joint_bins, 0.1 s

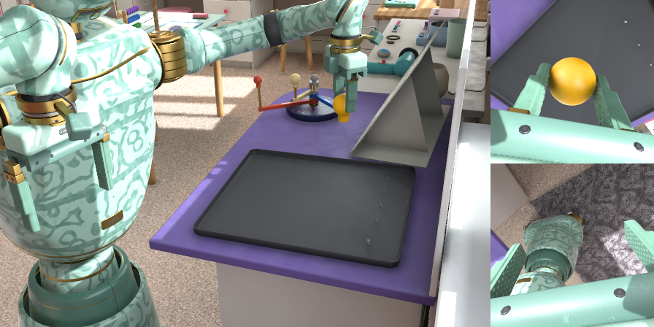R joints 141 59 -97 114 -108 128 -168, 451 -238 295, 0 0 -100, 0 -100 0, 110. L joints 108 75 -74 103 147 -139 135, 488 462 195, 1 -1 -100, 81 -58 2, 47. Torso joints 207. Base. Camera 1030 -596 671, -55 69 -47, 80 60 -5

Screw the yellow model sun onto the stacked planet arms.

128 128 128 128 128 128 128 255 128 140 130 130 130 125 129 89 128 128 128 128
